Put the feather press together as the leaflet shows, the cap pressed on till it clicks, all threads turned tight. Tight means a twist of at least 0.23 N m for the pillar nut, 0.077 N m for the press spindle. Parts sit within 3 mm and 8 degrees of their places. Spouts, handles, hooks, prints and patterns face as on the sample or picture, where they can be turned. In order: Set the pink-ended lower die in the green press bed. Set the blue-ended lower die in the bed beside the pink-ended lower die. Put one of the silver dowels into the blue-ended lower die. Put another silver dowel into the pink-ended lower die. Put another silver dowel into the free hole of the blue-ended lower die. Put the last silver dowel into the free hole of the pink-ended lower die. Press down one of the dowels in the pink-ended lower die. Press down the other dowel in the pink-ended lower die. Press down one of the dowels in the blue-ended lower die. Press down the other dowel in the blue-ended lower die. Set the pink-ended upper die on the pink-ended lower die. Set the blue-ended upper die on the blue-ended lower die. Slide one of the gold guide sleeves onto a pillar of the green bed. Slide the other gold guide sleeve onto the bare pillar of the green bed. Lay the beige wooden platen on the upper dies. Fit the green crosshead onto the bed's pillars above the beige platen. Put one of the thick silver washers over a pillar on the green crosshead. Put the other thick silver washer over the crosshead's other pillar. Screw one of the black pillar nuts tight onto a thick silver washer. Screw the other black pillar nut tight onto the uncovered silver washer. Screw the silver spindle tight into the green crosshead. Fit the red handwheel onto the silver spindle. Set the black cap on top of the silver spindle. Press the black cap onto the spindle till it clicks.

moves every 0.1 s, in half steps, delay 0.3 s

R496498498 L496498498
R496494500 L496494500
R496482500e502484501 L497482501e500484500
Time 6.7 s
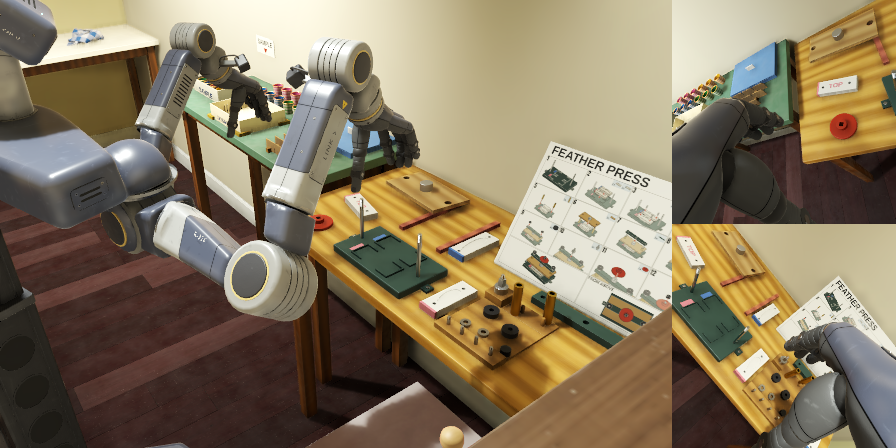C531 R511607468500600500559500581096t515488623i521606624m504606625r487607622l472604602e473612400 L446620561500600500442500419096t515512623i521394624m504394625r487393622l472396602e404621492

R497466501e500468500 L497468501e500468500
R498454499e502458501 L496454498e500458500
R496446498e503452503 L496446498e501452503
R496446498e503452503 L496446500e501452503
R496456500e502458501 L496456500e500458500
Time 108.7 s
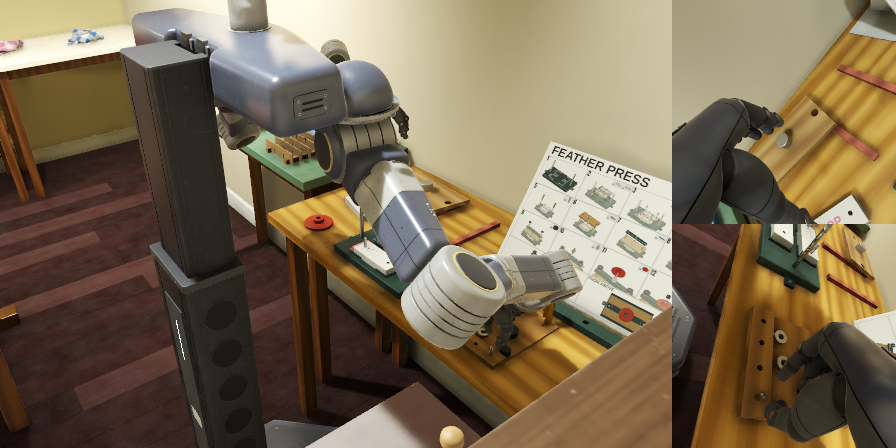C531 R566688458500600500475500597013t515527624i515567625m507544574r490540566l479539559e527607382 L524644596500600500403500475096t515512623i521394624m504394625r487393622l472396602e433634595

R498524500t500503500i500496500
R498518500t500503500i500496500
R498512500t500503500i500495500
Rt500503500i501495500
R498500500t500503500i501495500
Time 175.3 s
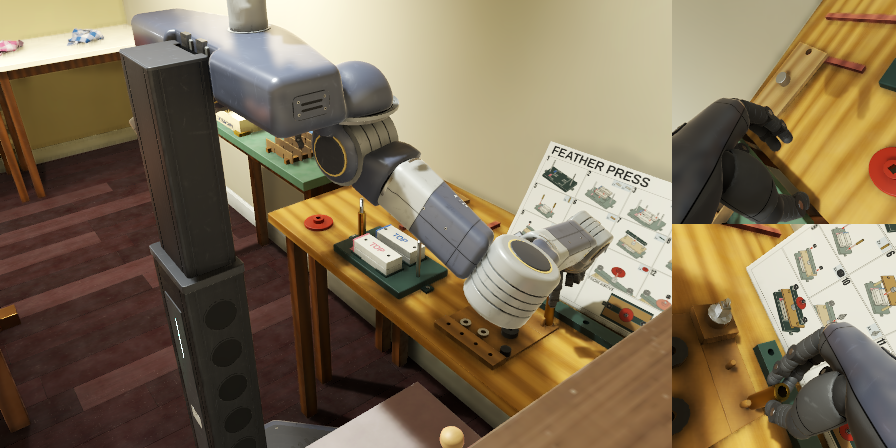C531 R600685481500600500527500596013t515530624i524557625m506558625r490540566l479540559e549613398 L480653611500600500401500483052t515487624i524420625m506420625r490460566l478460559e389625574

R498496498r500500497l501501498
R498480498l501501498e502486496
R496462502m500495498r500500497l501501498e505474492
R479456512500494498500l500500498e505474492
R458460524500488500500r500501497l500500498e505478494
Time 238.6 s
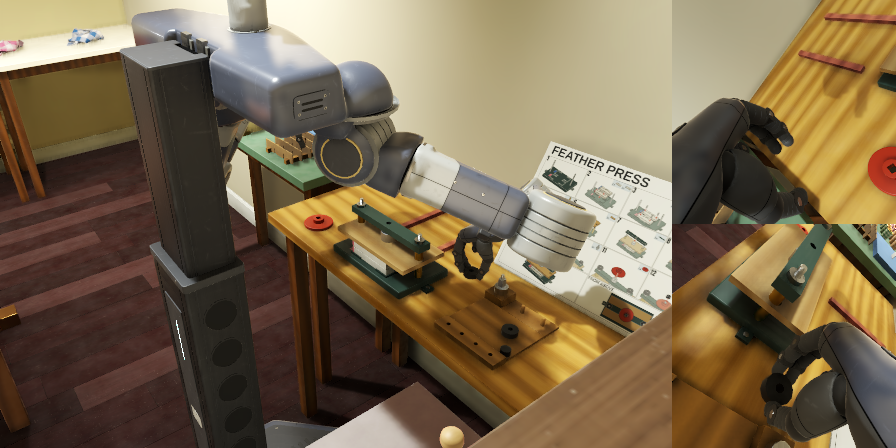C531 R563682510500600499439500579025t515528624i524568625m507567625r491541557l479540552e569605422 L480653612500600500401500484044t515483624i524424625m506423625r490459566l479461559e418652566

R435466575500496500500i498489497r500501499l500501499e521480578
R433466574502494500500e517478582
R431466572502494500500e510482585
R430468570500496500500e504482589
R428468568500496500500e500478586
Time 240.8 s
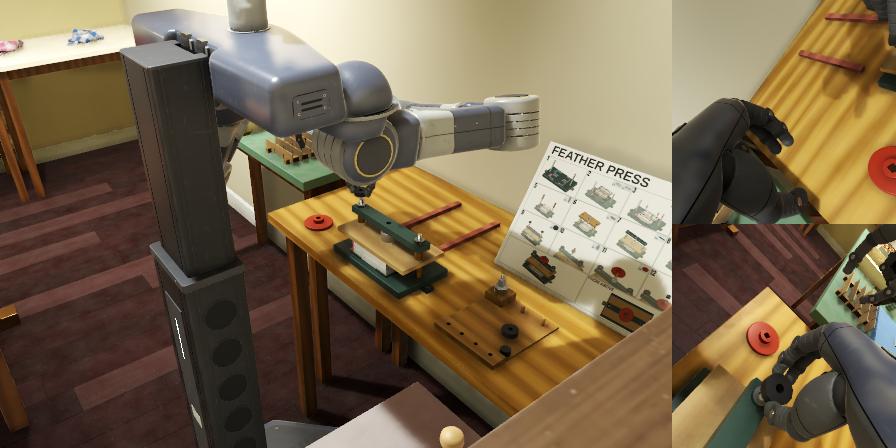C531 R509664563500600500429500571025t515528624i523568625m507567624r490542556l478542551e569594483 L479653612500600499401500484044t515483624i524424625m506423625r490459566l479461559e418652566

hold
R498504496
R498508496
R500510496
R500506496
R500504498
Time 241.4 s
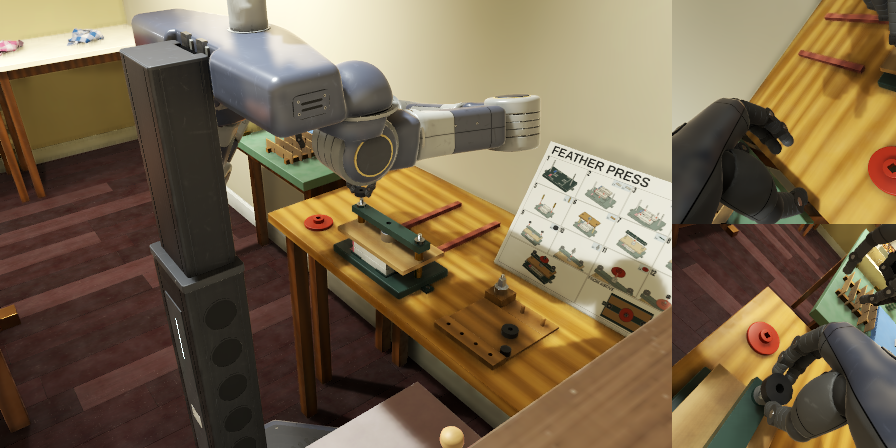C531 R509665563500600500429500571025t515528624i523568625m507567624r490542556l478542551e569594483 L479653612500600499401500484044t515483624i524424625m506423625r490459566l479461559e418652566

R498504498
R498504498
Re500500500
R500502496
hold
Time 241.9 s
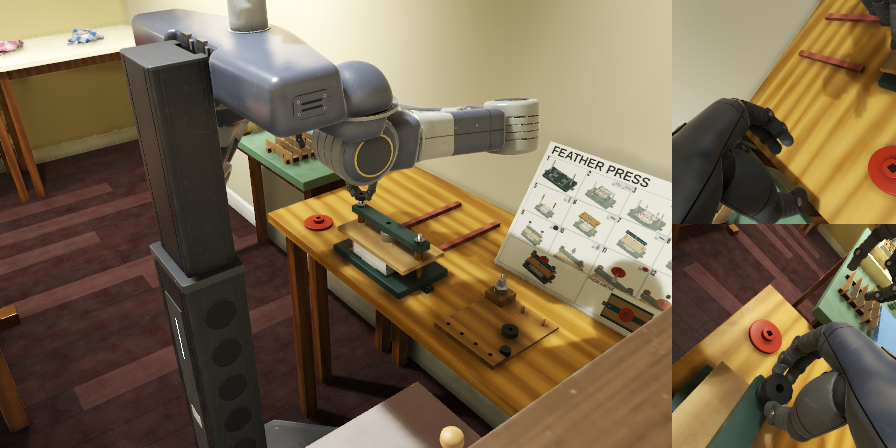C531 R509667563500600500429500571025t515528624i523568625m507567624r490542556l478542551e569595483 L479653612500600499401500484044t515483624i524424625m506423625r490459566l479461559e418652566

hold
hold
R498500498
R498504498
R500504498
R500504498
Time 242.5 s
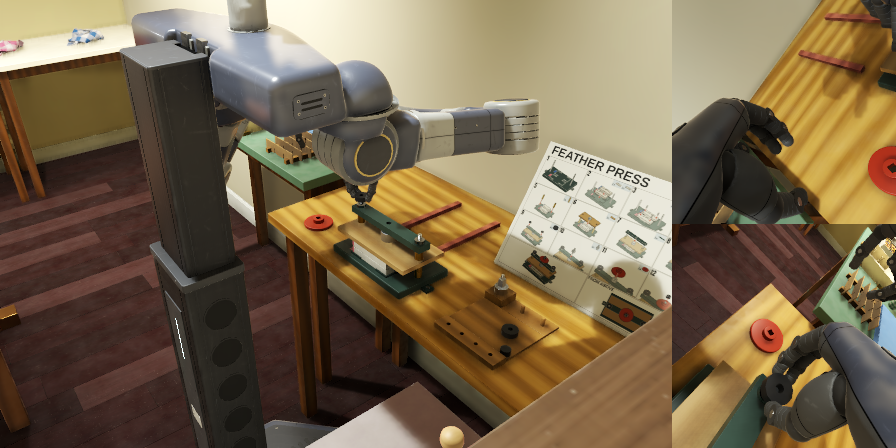C531 R509667563500600500429500571025t515528624i523568625m507567624r490542556l478542551e569595483 L479653612500600499401500484044t515483624i524424625m506423625r490459566l479461559e418652566

hold
hold
R494500503t502515496i499492498m499493498
R485498507t501505499i500497499m500498499
R470498503t500500499i500502500m500502500e490490521
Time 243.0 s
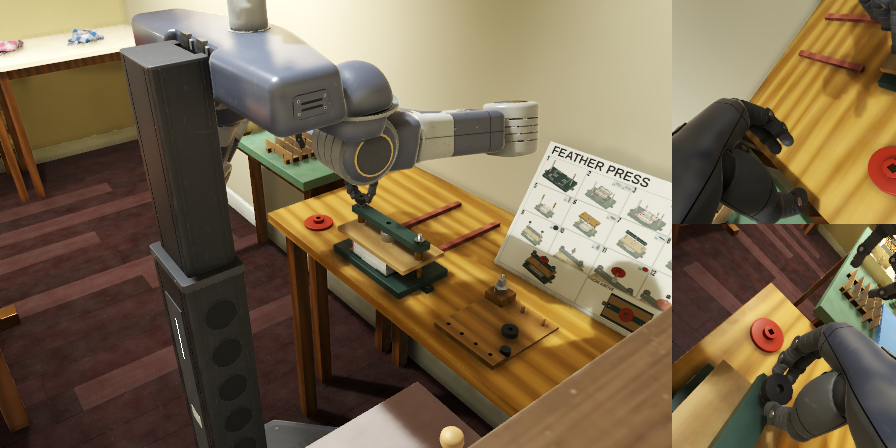C531 R509668563500600500429500571025t515528624i523568625m506567624r490542556l478542551e569596483 L479653612500600500401500484044t515483624i524424625m506423625r490459566l479461559e418652566

R454498502t500501499i500504500m501504500e488484527
R449500514t501503500i500506501m500506501
R457500528t500505499i500506500m500505500
R482500541i500503500m500503500
R506500543t495504499i500501500
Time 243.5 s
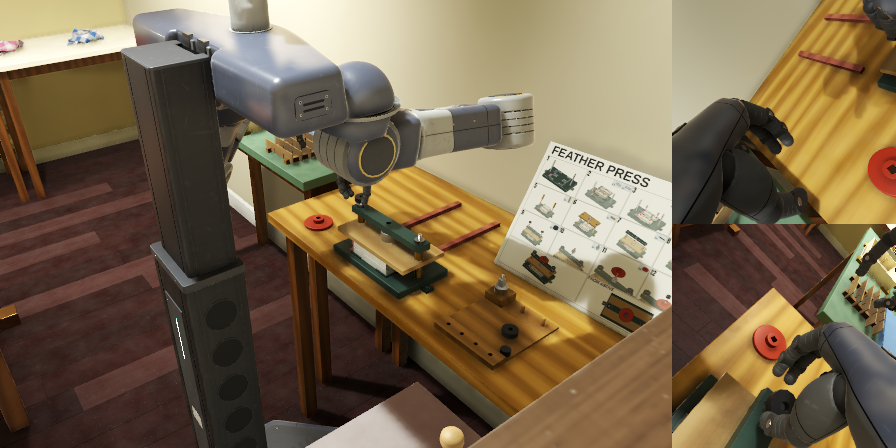C531 R503668563500600499429500571037t516517625i523569625m507568624r490542556l478542551e567594487 L480653611500600500401500484044t515483624i524424625m506423625r490459566l479461559e418652566

R530500529t494502499
R541500510t495499500
R539498485e514500479
R529498468t499495501
R510500459t501494501
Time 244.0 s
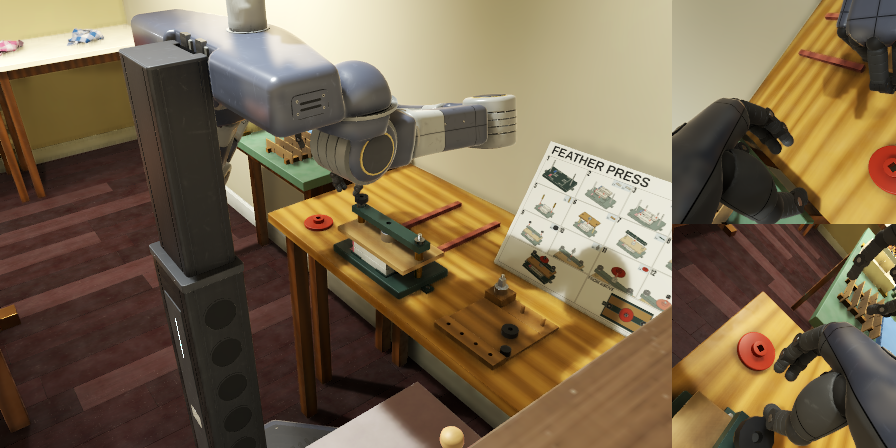C531 R503669573500600500429500571031t514526623i523573625m507572624r490542556l478542551e563597493 L479653612500600499401500484044t515483624i524424625m506423625r490459566l479461559e417652566

R490500457t503494501
R469500467t506496501
R453500482t509500501
R451500506t510505500
R460500527t508511500e477500538
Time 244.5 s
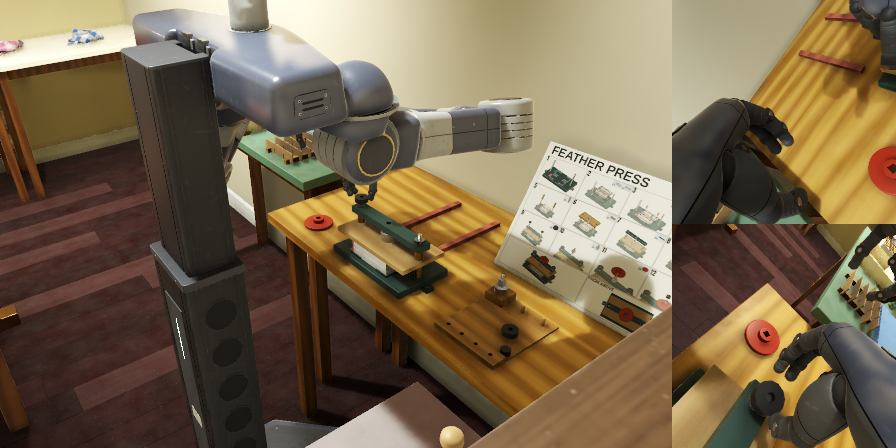C531 R507669565500600500429500571042t508515624i523572625m507572624r490542556l478542551e568595486 L480653611500600500401500484044t515483624i524424625m506423625r490459566l479461559e418652566

R485500539t503513499e479502532
R508500541t498512499
R530500529t495507499
R539500508t494502500
R536500483t496499500
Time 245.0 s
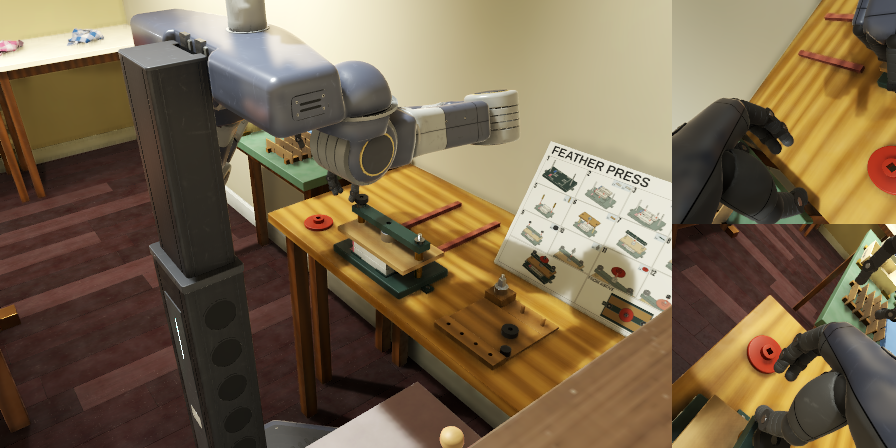C531 R500669570500600500429500571035t522523624i523572625m507572624r490542556l478542551e564595492 L479653612500600499401500484044t515483624i524424625m506423625r490459566l479461559e417652566

R527500468t496495501
R508500459t499491502
R488500455t502489502e512486483
R465500465t507490502
R450502479t512495501
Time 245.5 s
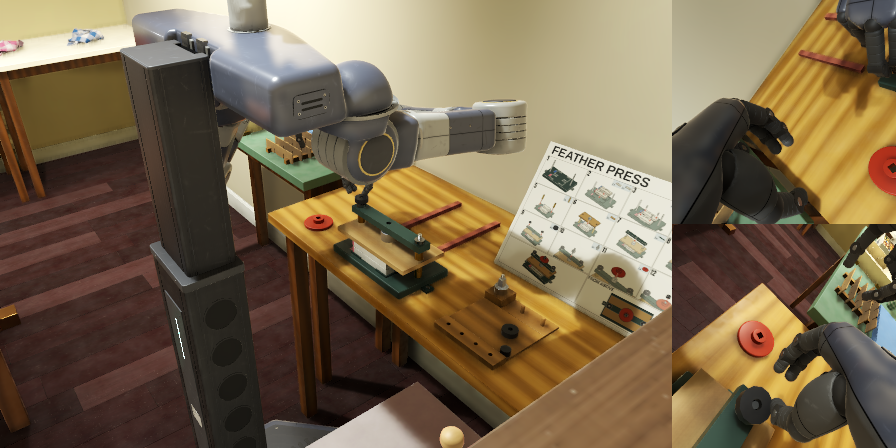C531 R509669569500600501429500571028t509529622i523572625m507572624r490542556l478542551e567597487 L480653612500600499401500484044t515483624i524424625m506423625r490459566l479461559e418652566

R451502506t511503501
R463500529t508509500
R486500541t503512499
R508500541t497512499e486508519
R530500525t495507499
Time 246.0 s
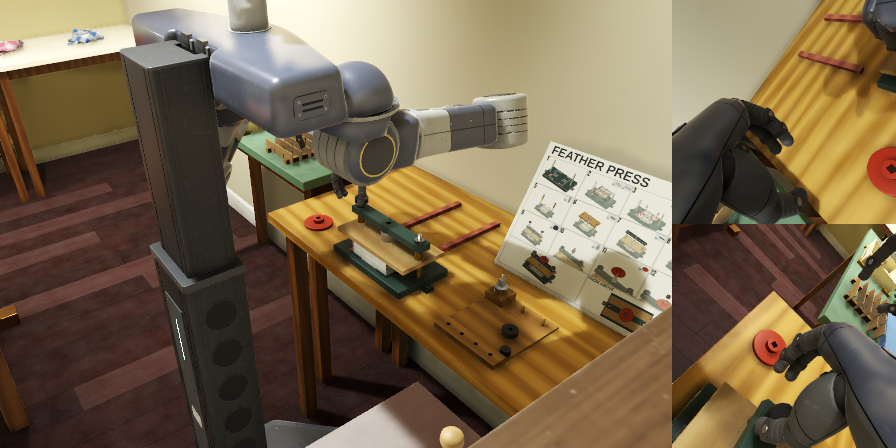C531 R500669566500600500429500571045t522513625i523572625m507572624r490542556l478542551e565595491 L479653611500600500401500484044t515483624i524424625m506423625r490459566l479461559e418652566

R540500506t493502500
R538500483t493498500
R527500466t493494501
R506502454t497490502
R484502454t501488502
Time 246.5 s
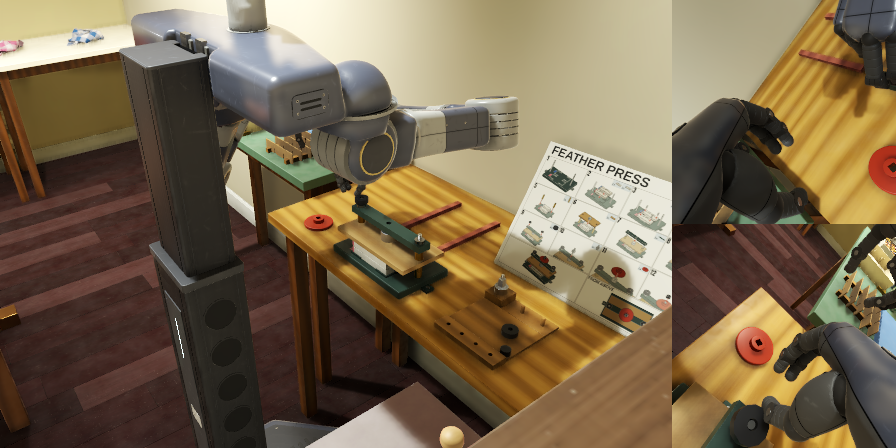C531 R505669573500600500429500571026t518531622i523572625m507572624r490542556l478542551e564597492 L479653612500600499401500484044t515483624i524424625m506423625r490459566l479461559e417652566

R463502467t507490502e500484504
R451502486t511496501
R453500510t511504501
R463500531t508511500
R488500541t503513499
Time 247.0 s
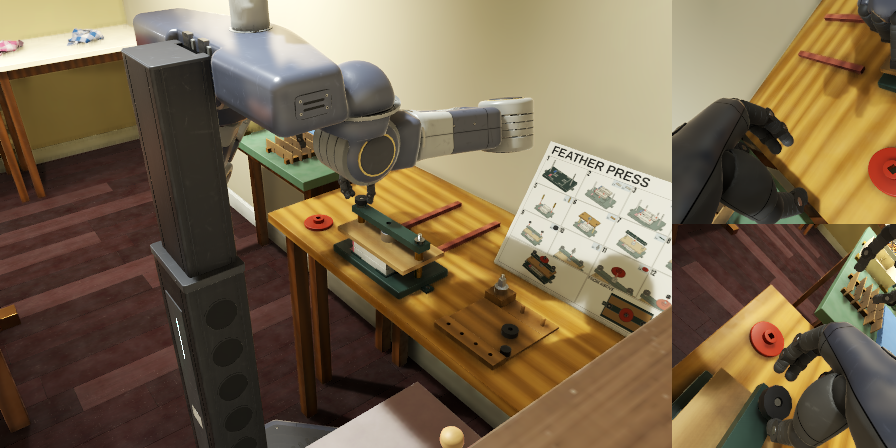C531 R505669564501600500429500571046t508512624i523572625m507572624r490542556l478542551e567596486 L480653611500600500401500484044t515483624i524424625m506423625r490459566l479461559e418652566

R513500539t497513499
R532500523t495508499
R540500502502498500500t493502500e507508489
R536500477502486500500t493498500e514508477
R524502460500474500500t493492502e515518471
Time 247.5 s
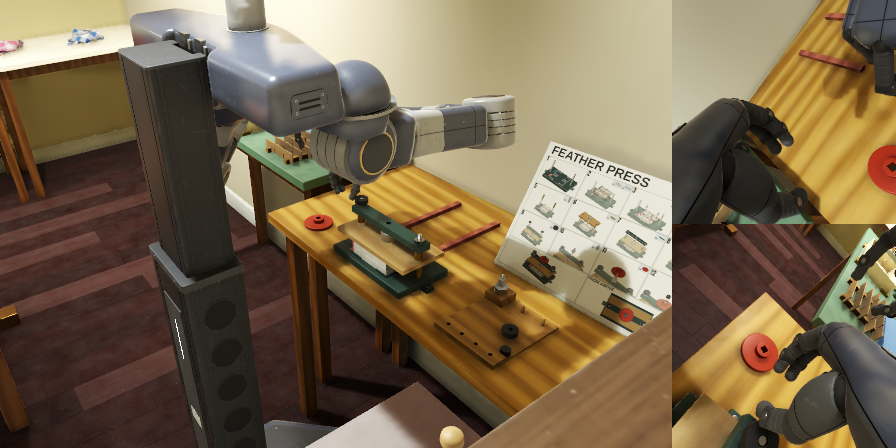C531 R502669573500600500429500571030t521527623i523572625m507572624r490542556l478542551e563598493 L479653612500600499401500484044t515483624i524424625m506423625r490459566l479461559e417652566

R498502450500470500500t497489502
R479504448498468500500t502485503
R460504458498468500500t507482504
R450506471496468500500t514480505
R453508488496468500500t521484505
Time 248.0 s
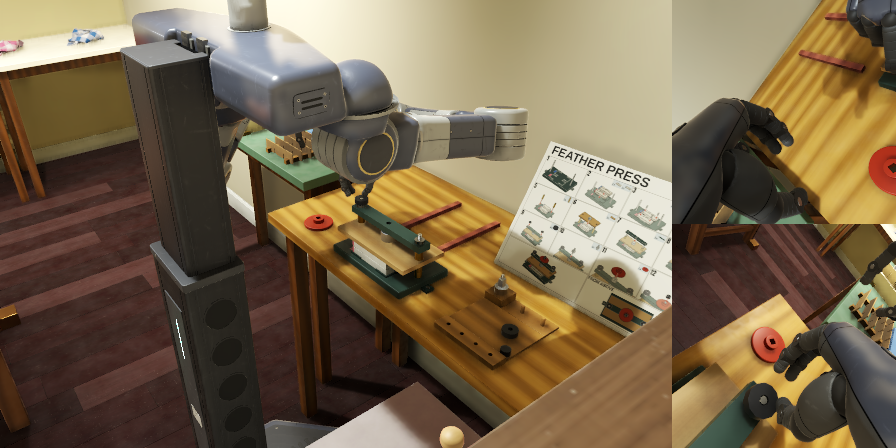C531 R506669566500600502416499555023t501534620i523572625m507572624r490542556l478542551e566601487 L479653612500600499401500484044t515483624i524424625m506423625r490459566l479461559e418652566

R462510503496470502500t527491504
R483510513496470502500t531499503e466514541
R503510512496470502500t531508502e471510532
R518508500498470504500t529513500e482510517
R530508483498472504500t523515499e494512501
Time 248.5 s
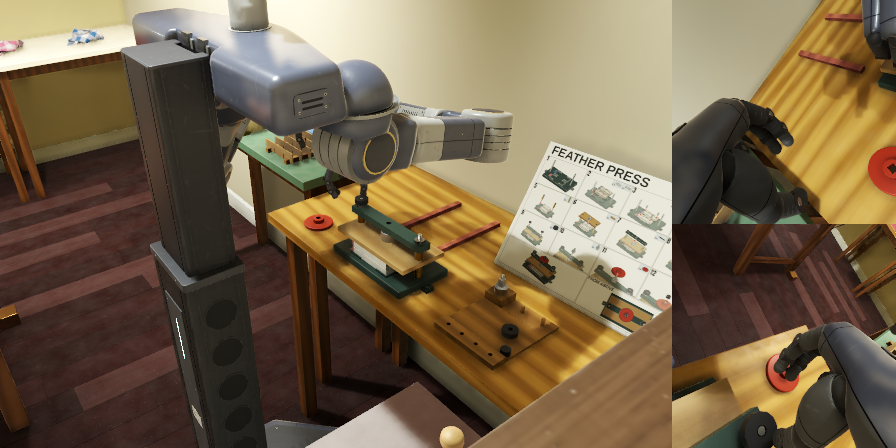C531 R500669568501600501404501528051t504506623i523572625m507572624r490542556l478542551e559603496 L480653611500600500401500484044t515483624i524424625m506423625r490459566l479461559e418652566

R539508465498484502500t518513498e512512481
R540508453t516508499e525508466
R526508456
R511508467t518496501
Rt518492501
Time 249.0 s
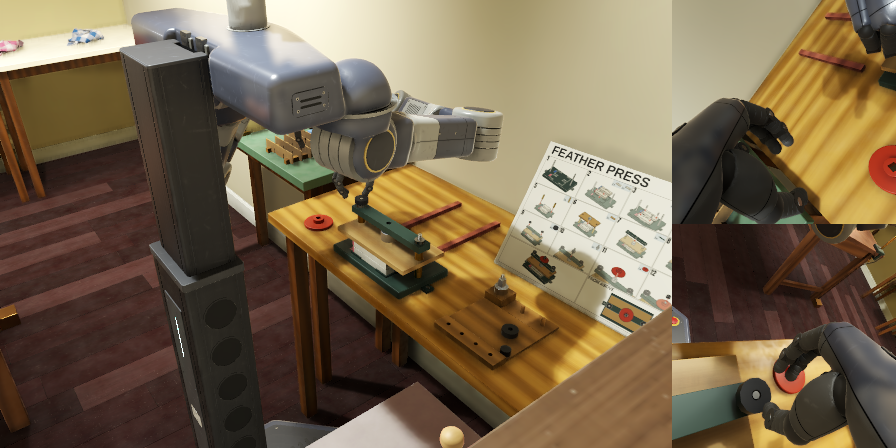C531 R508668567500600502400500509028t515529622i523572625m507572624r490542556l478542551e560604495 L479653612500600499401500484044t515483624i524424625m506423625r490459566l479461559e418652565

Rt506495500r500500501
Rt490495501m500501501r500498502l500499501
Rt484497501
R498500502r500499502l500499501
R496500502t492499500i500501500m500501500r500501504l501499505
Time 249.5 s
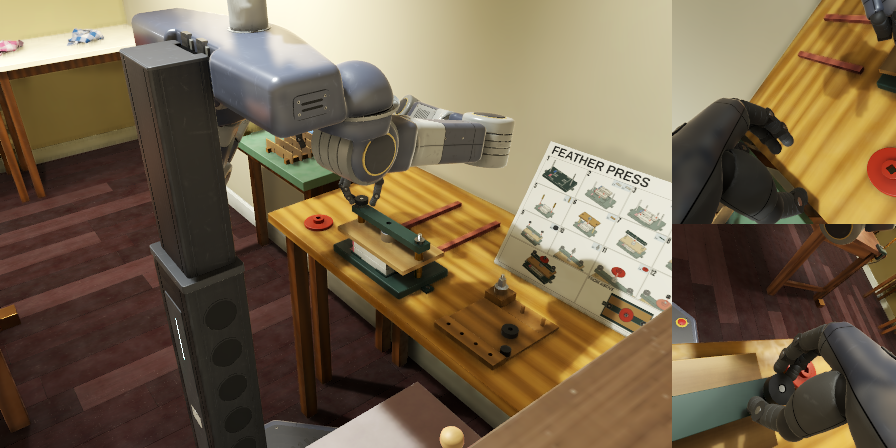C531 R509670563500600500400500509035t530522624i523572625m507572624r490542557l478541551e561605493 L480653611500600500401500484044t515483624i524424625m506423625r490459566l479461559e418652565

Rr500501505l501499504
Rr500499504
R500498498r500500502l500500502
Rr500500502
Rt500504500i500497500m500496500r500500503l500499504
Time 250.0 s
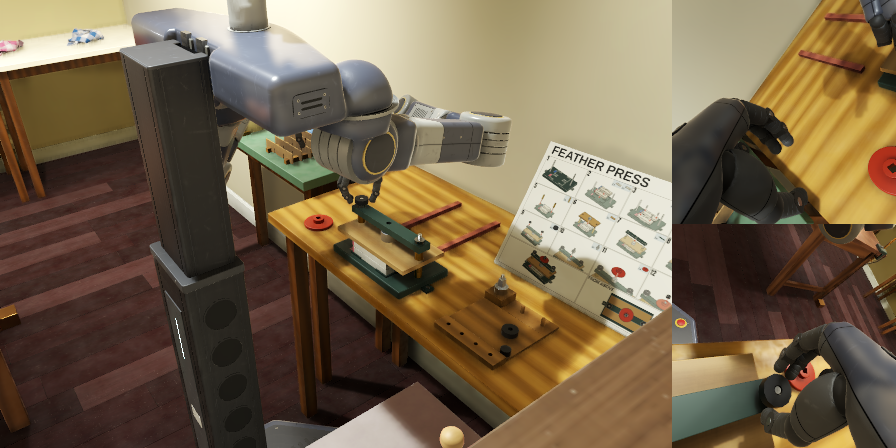C531 R509670564500600500400500509038t515520624i523573625m507574625r490541563l479540556e560605494 L479653612500600500401500484044t515483624i524424625m506423625r490459566l479461559e418652566

R500500498t500505500i500496500
R500502498m500496500
Rt500504500i500496500m500496500
Rt500504500m500496500
Rt500499500i500496500m500496500
R498502498i500501500m500496500
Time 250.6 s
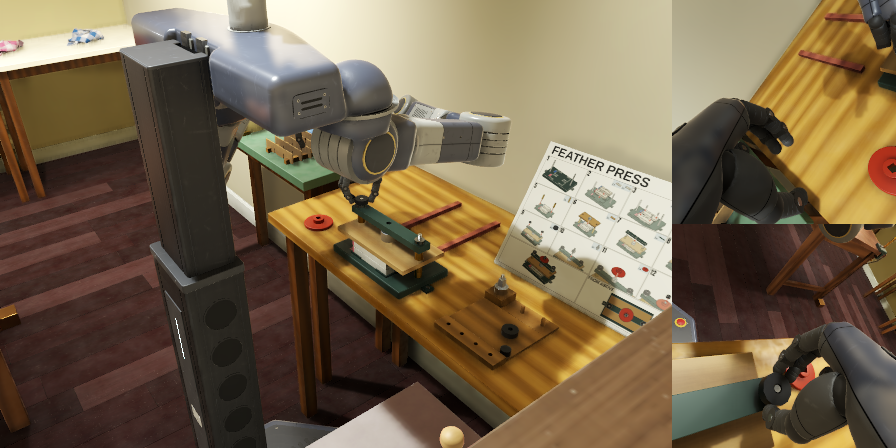C531 R509670564500600500400500509029t515525624i523569625m507569625r490541566l478539560e560605494 L479653612500600499401500484044t515483624i524424625m506423625r490459566l479461559e418652566

Rm500496500
R500500496i500502500m500495500
Rt500507499i500497500m500498499
R500500496500504500500t501518496i499492498m499493497r500500498l501501498
R502500496500528500500t502521495i499490498m499492496r500500497l501501497
R500500496500556500500t502521494i499491498m499490496e530492460
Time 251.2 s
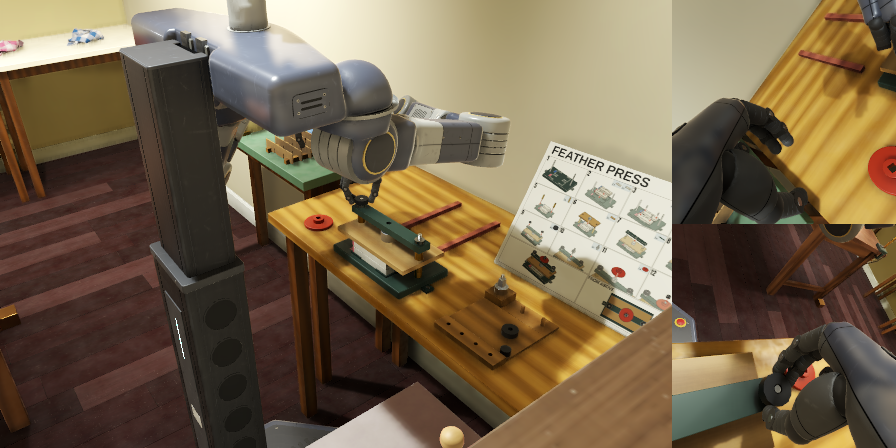C531 R509670564500600500400500509028t515523624i523569625m507563626r490541566l478539560e560606494 L479653612500600499401500484044t515483624i524424625m506423625r490459566l479461559e418652566

R500498496500568500500t504524492i499489497m499488495r500500497l501500497
R500498498502570500500t508528490i498488496m499485493r500500497
R500500498502570500500t512532487i498486495m499482491l500500498e522460476
R500498498500566500500t515537484i497484494m499479490r500500497l500500498
R500498498500550500500t518538483i496483494m500479490l500500498
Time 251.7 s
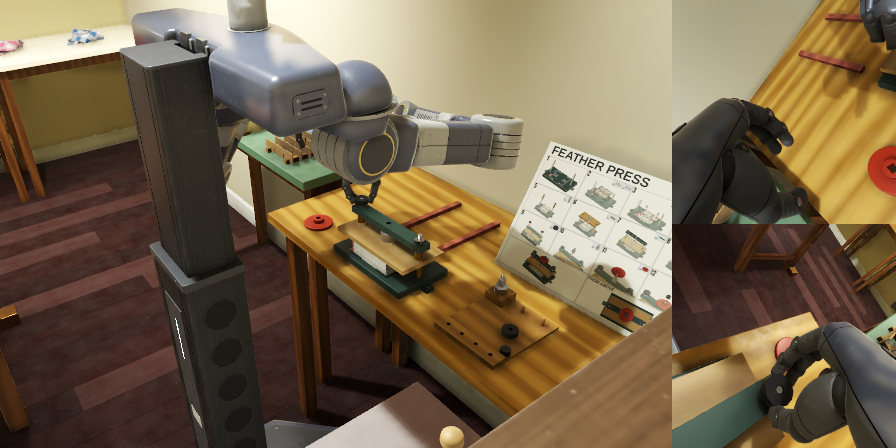C531 R509670564500600500412501547023t508528623i524565625m506565625r490541562l479539556e567603485 L479653611500600500401500484044t515483624i524424625m506423625r490459566l479461559e418652566

R498498498500532500500i495482493m501481490r500501497l500501498
R500498498500522500500t521537482m502482491l500501498
R496498496500520500500
R495496493500520500500t521536482i496481493r499501499l500501499e500498500
R493496491500520502500
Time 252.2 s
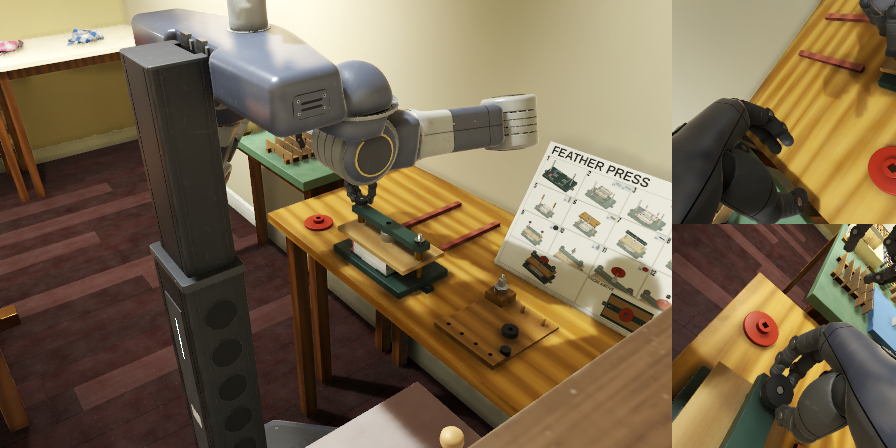C531 R509671564501600500441500581018t505531622i525565624m506561624r491541558l479540553e569593484 L479653612500600499401500484044t515483624i524424625m506423625r490459566l479461559e418652566

R493498491498520502500t522536482m495481490r499501499l500501499e500510498
R493498491498528500500e498526498
R491498491498548500500t524535482r500501499e496546496
R489496493500558500500t514537483i496478493m503488495e492550501
R486496495500546500500e489536509
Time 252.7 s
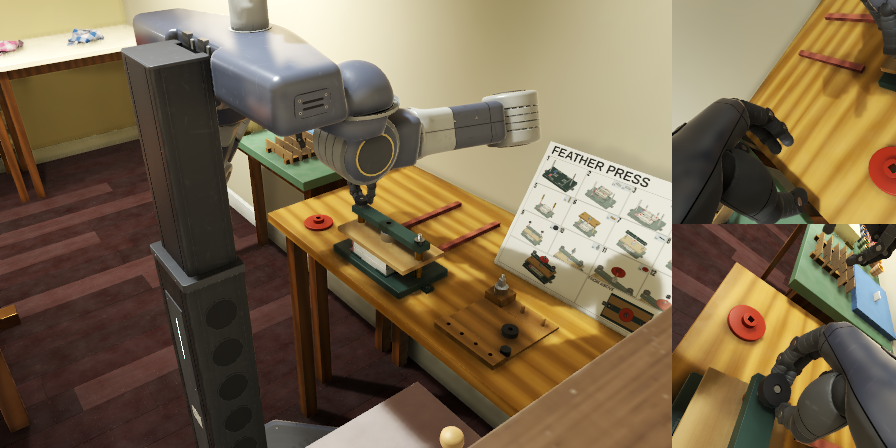C531 R510671564500600500456500590014t505532622i524565624m503558623r490542556l478542551e569594483 L480653612500600499401500484044t515483624i524424625m506423625r490459566l479461559e418652566

R486496495500532500500i496477492m503489496e489524511
R486498495498526500500t517533484i495476491m501486493e491518511
R483498492498524502500i495475491m500485493e489518513
R481496490498522502500e489518513
R481498488498530500500t516527486i496477491m498485493e484520519
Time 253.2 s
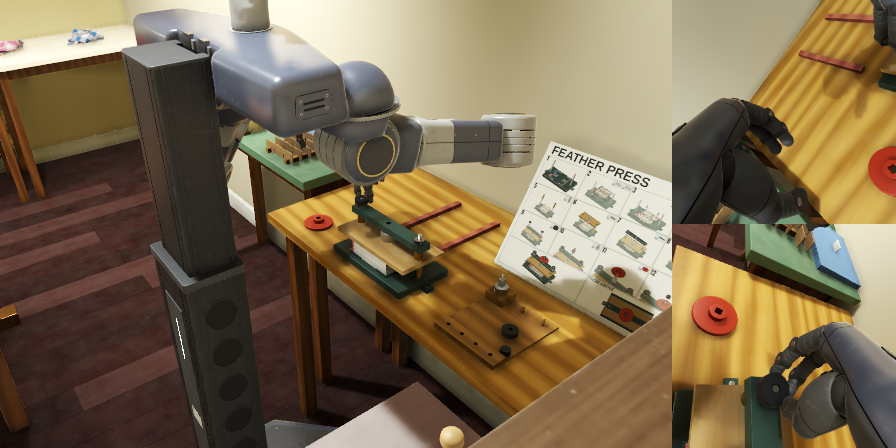C531 R511671564501600501493499600000t503543619i525563625m506552622r490543556l478542551e568603484 L480653612500600499401500484044t515483624i524424625m506423625r490459566l479461559e418652566

R483498488498548500500e475526530
R481498488498562502500t517527485i496477490m500483490e464532541
R479500488498566502500e456534548
R481502486498558500500t516522488i493480491m497479488e458526544
R481500484498530502500i490484493m498477488
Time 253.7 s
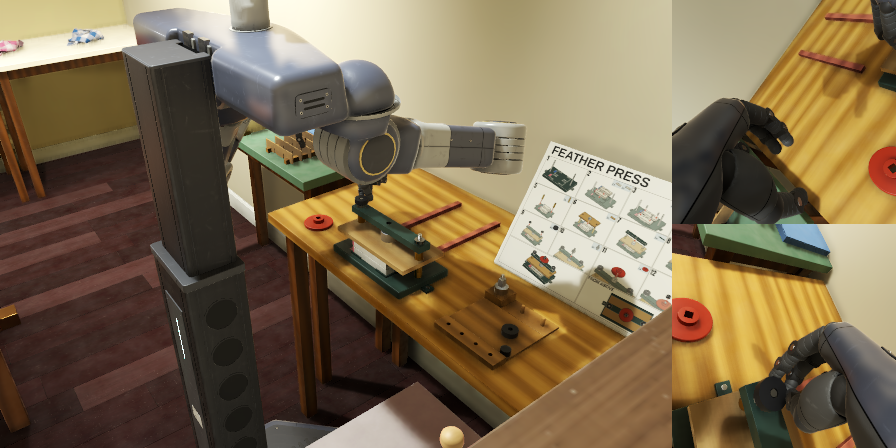C531 R511670565501600501522499598000t502549617i525559625m507553624r490543556l478542551e564607487 L480653612500600499401500484044t515483624i524424625m506423625r490459566l479461559e418652565

R483500482498508502500
Rt517518490i499480490
Rm498476486
R489502483t514514492i501481491m498478487
R488502495t512498501i499494496m499491493r500498502l501499503
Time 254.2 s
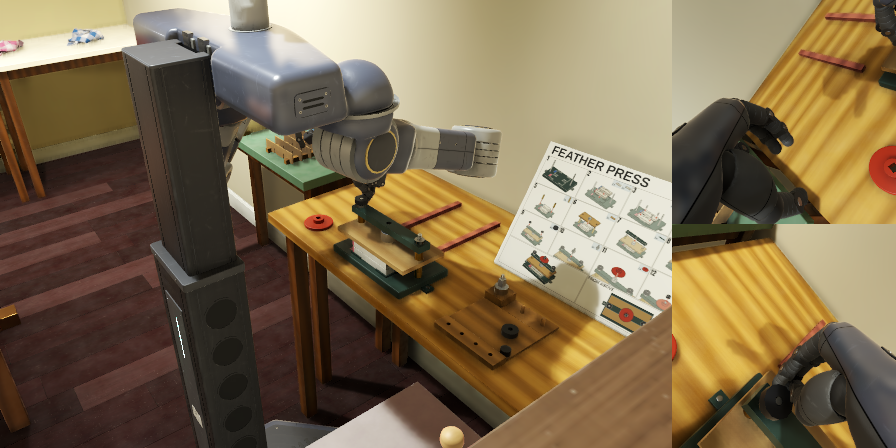C531 R510670566500600502558498581000t502558614i517555625m506556626r490543556l478542551e557612495 L479653612500600499401500484044t515483624i524424625m506423625r490459566l479461559e417652566

R490498501t508476508i501511500m500509498r500498507
R492492503t508464510i501515501m499518500l501498507
R496484504t508463510i502521502r500499504l500499504
R494488497496494502500t507463508i501512501m499511501r500500502
R495488492496490500500t512470504m500504500r500500502l500500502
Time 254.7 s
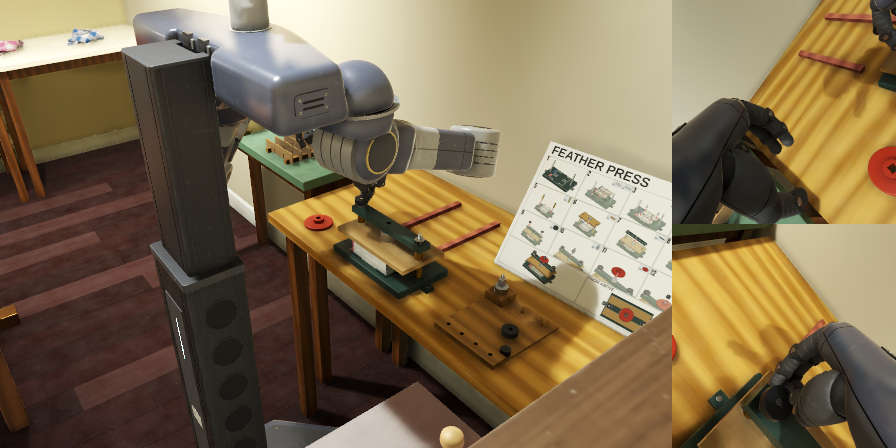C531 R510669566500600501558499581000t503553615i523558624m507559624r490541560l479541554e557611496 L480653611500600500401500484044t515483624i524424625m506423625r490459566l479461559e418652565

R497486488498482500500t511478502r500500502
R499486488500474500500t504497501r500500502e522484480
R497490486500466500500t498508500r500500502l500500501e526482474
R497492486500462500500t496511500e527488468
R497496488500462500500e523490470
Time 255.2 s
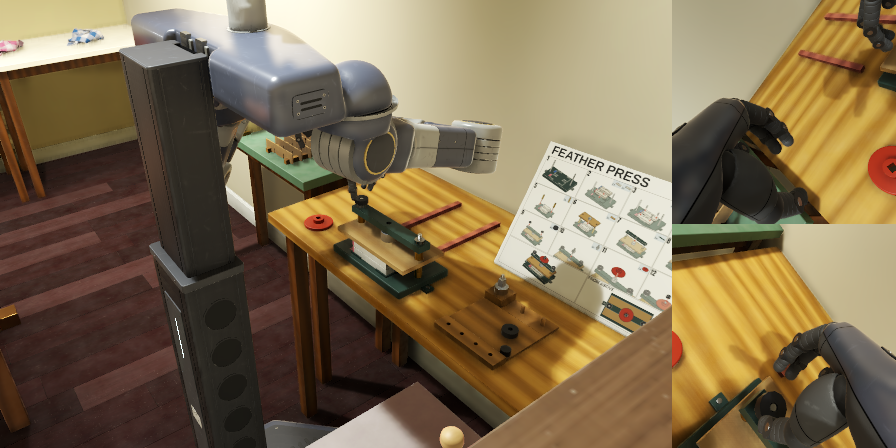C531 R509665566500600500549500587050t519509624i524574625m506574625r490540565l478540558e559608494 L479653612500600499401500484044t515483624i524424625m506423625r490459566l479461559e417652566

R499498490500462500500e523486470
R499500492500462500500e520484474
R499500494500462500500
R500498496500464502500
R502498498500464502500
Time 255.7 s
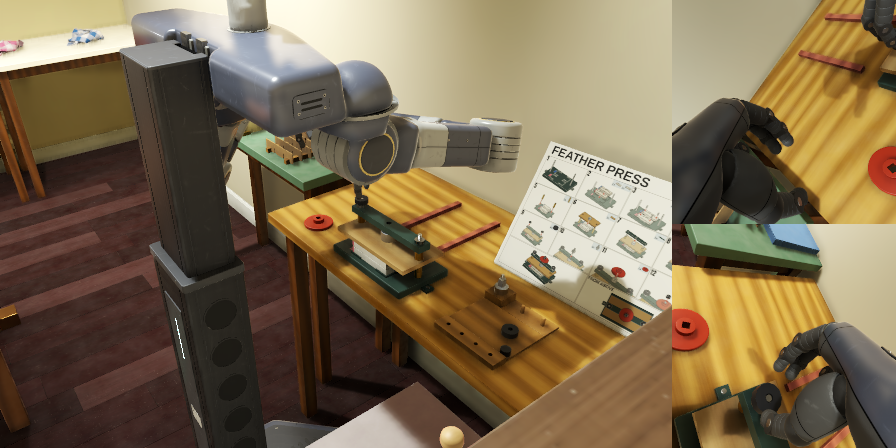C531 R509664564501600500516500599040t515520625i524574625m506574625r490540566l478539559e566604486 L479653612500600499401500484044t515483624i524424625m506423625r490459566l479461559e418652566

R500502498500464500500
R500504498500466500500e507482493
R500508498500472500500
R500512498502478500500
R498520496500486500500
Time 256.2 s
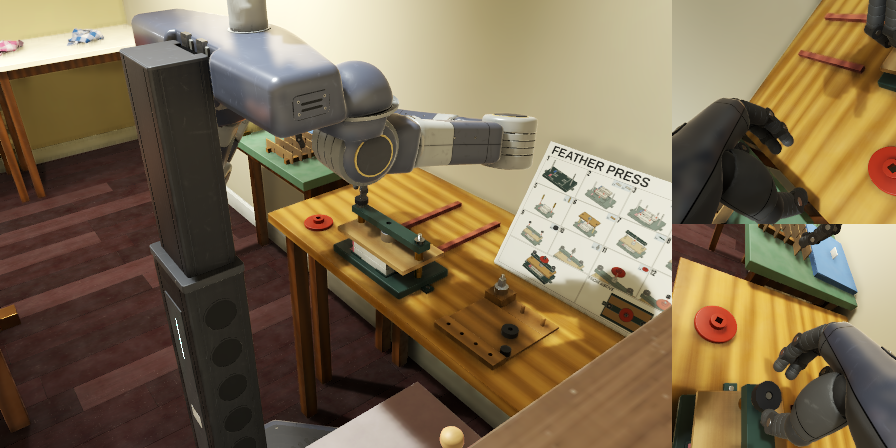C531 R509664563500600500484500599039t515520625i524574625m506574625r490540566l478539559e568601482 L479653612500600499401500484044t515483624i524424625m506423625r490459566l479461559e418652566

R500522496500492500500
R498518498
R500512498
hold
hold
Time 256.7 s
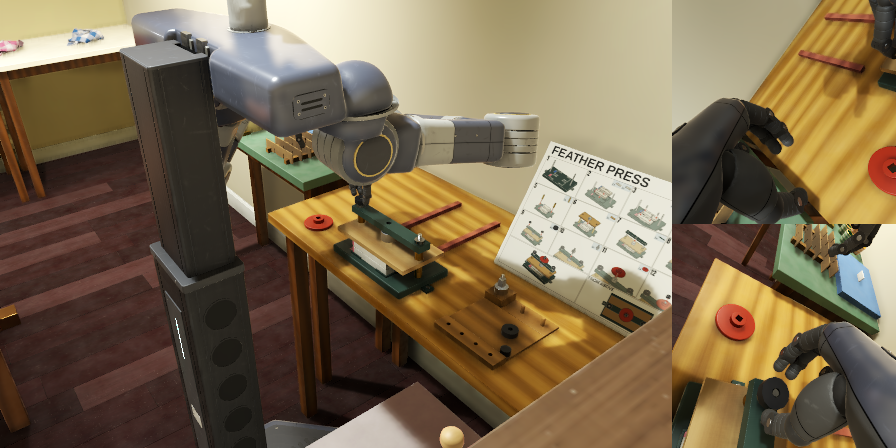C531 R509669563500600500466500594039t515520625i524574625m506574625r490540566l478539559e569602481 L479653612500600499401500484044t515483624i524424625m506423625r490459566l479461559e418652566

hold
hold
hold
R501498494
R501498492
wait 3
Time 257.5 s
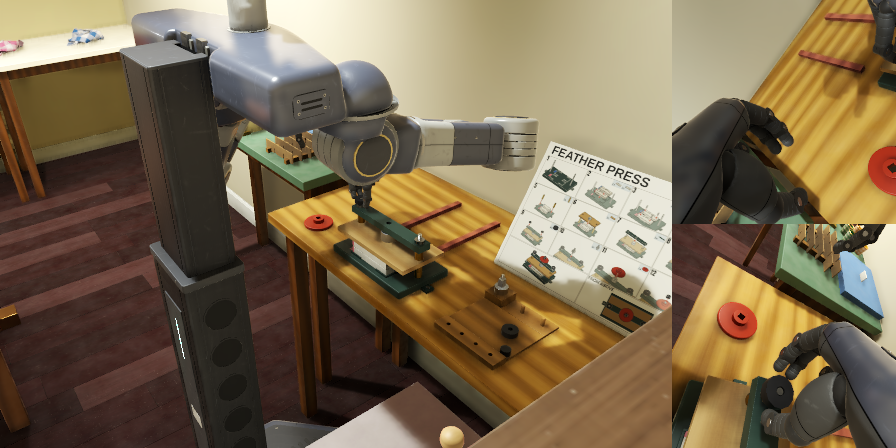C531 R509670563500600500466500594039t515520625i524574625m506574625r490540566l478539559e569602481 L479653612500600499401500484044t515483624i524424625m506423625r490459566l479461559e418652566

Rt500505500i500495500m500495500
R500500498
Rt500505500i500495500m500495500
Rt500505500i500495500m500495500
Rt500505500i500495500m500495500
Rt500500499i500499500m500495500
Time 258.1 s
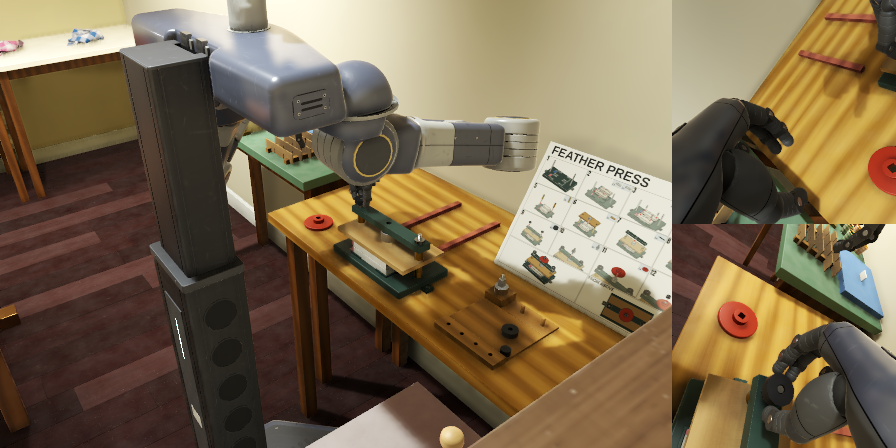C531 R509670563500600500466500594030t515524625i524569625m506569625r490540566l478539559e569602481 L479653612500600499401500484044t515483624i524424625m506423625r490459566l479461559e418652566

Rt501513496i499494498m500494497r500500499
Rt503530489i498486495m499487494r500500497l501500498
Rt505543480i497479492m499481490
Rt506541481r500500497l501501497
Ri497479492m499481491r500500497
Rl501500498
